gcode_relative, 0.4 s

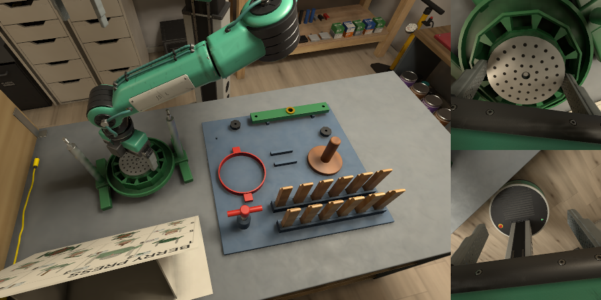R 402 -136 330, 0 0 -100, 0 -100 0, 110. L 633 63 81, -1 0 -100, 12 99 0, 103. Base. Camera 922 426 684, -53 -18 -83, -30 95 -2

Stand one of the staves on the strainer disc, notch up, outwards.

T2 G91 G1 X-0.2 Y0.4 Z10.5 A0.0 B0.0 C0.0 S110.0
